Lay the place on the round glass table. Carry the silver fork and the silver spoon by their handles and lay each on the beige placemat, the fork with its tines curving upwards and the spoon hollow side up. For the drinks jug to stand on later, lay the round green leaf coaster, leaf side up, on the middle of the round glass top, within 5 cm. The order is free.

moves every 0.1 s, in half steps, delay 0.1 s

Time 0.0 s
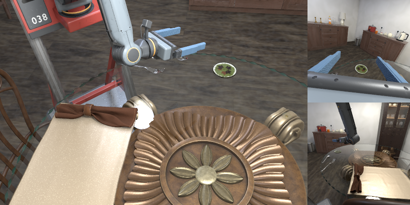C548 R534660477580521556558497418128e452550478

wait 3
Re503498493
R500502500e506496490
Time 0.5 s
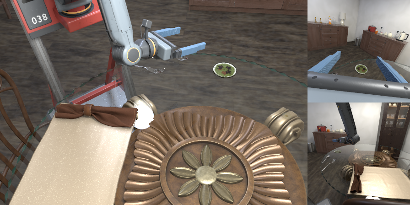C548 R534660477580521556557497418128e452550478

Re508496488
Re508496488
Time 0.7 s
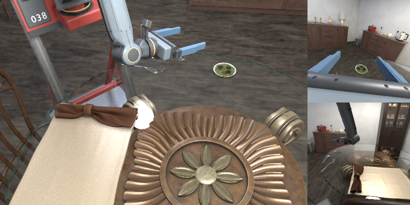C548 R534660477580521556558497418128e452549477

Re508494488
Re509494486
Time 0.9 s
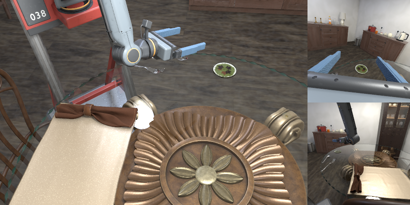C548 R534660477580521556558497418128e453549476

Re509492484
Re509492484
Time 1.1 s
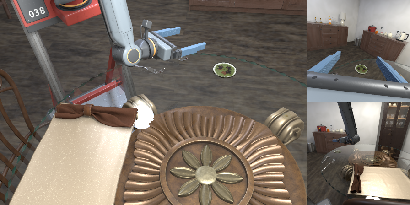C548 R534660477580521556558497418128e454548474

R502502498e509494484
Re509494486
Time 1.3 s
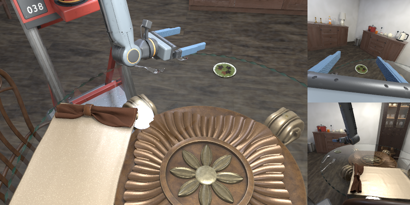C548 R534660477580521556558497418128e455547473

Re507494486
Re508492488
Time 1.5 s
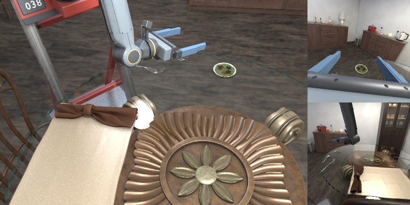C548 R534660477580521556558497418128e456547471

Re508492488
Re508494488
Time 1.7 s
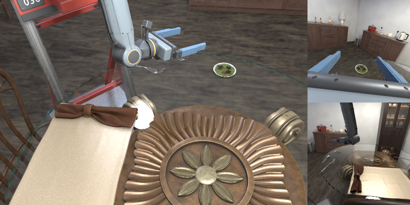C548 R534660477580521556558497418128e457546469

Re506494489
Re506494490
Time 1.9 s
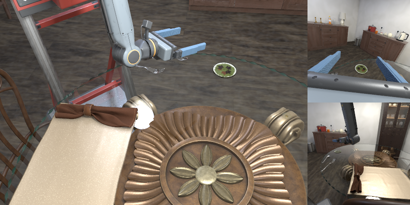C548 R534660477580521556558497418128e458545468

Re504494491
Re504494491
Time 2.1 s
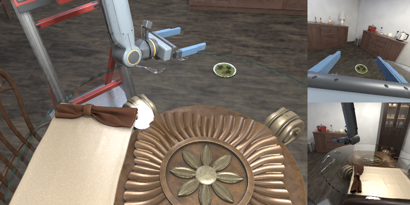C548 R534660477580521556558497418128e458545467

R500498500e504494491
Re505494493
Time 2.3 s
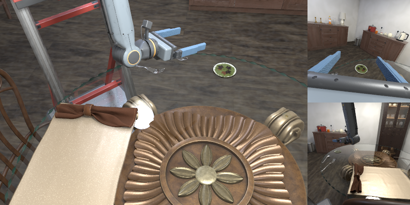C548 R534660477580521556558497418128e459544466

Re503496493
Re503496495
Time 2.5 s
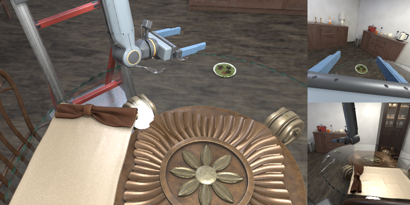C548 R534660477580521556558497418128e460544465

Re502496498
Re500498498
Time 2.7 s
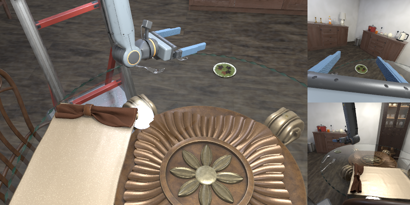C548 R534660477580521556558497418128e460544464

R500498500e500496498
hold
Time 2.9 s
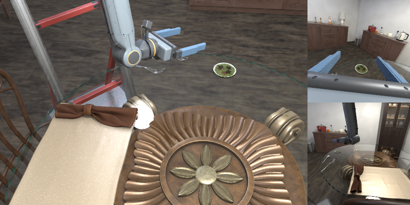C548 R534660477580521556558497418128e460544464

hold
hold
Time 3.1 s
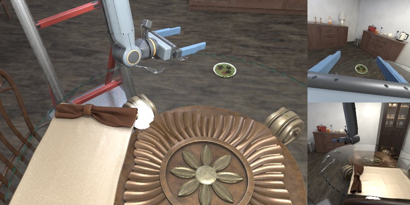C548 R534660478580521556558497418128e460543464

hold
hold
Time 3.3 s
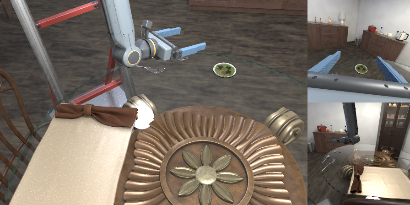C548 R534660477580521556558497418128e460543464

R513512503498502502500
R529526510497506505500
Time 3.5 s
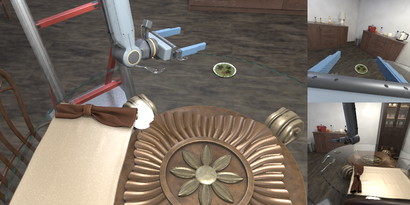C548 R534660477580521556558497418128e460543464

R544542515491512514500
R554552515485520526500
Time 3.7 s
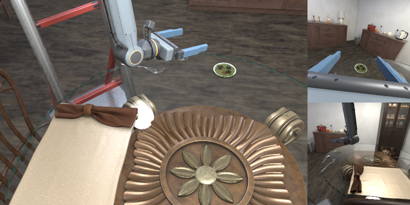C548 R537663478581523554556497417128e463544465

R556558514483526534500
R554560513484530538500
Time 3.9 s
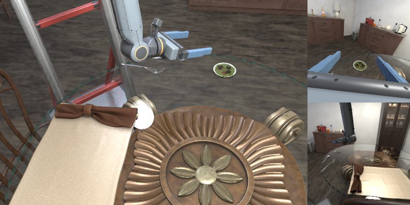C548 R543668480582533547550497414128e467543469

R554558513484532540500
R552560515487530542500
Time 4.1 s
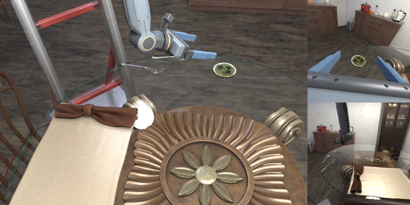C548 R549675481581547535541498409128e473539476

R550558514489530541500
R548558514490530541500
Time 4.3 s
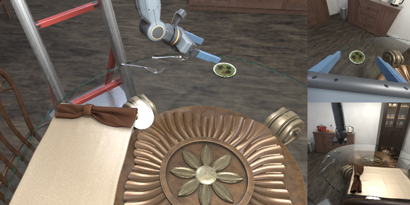C548 R555682483576561524531499405128e479536484

R549554518494526538500
R547550518497522531500
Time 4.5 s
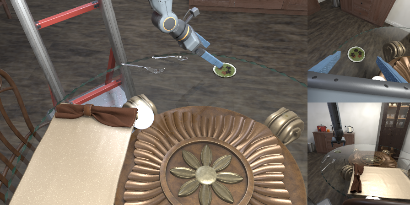C548 R560688484567573513520500402128e486535493

R538538514496514519500
R527526511498506509500
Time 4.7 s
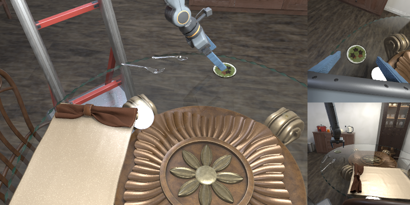C548 R565694486559580507511501401128e491537499

R513512503
R504504501
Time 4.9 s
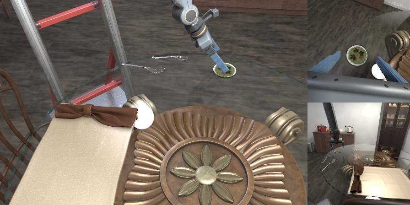C548 R568697488556583505509500400128e494539502

hold
hold
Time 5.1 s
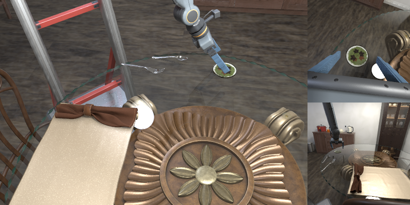C548 R569697488556583505509500400128e494540502

R505518503500498500500
R511536506500496500500
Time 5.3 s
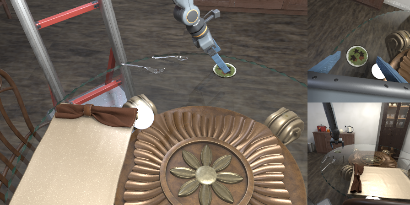C548 R569698488556583505509500400128e494540502

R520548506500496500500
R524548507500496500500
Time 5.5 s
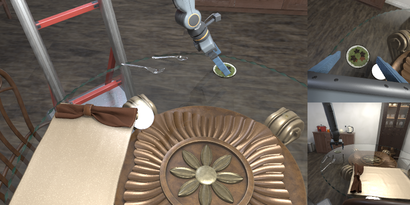C548 R570703489556583506511500401128e496544502

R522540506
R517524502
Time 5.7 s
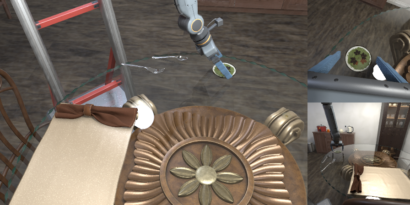C548 R573708490555583507512500401128e498549502

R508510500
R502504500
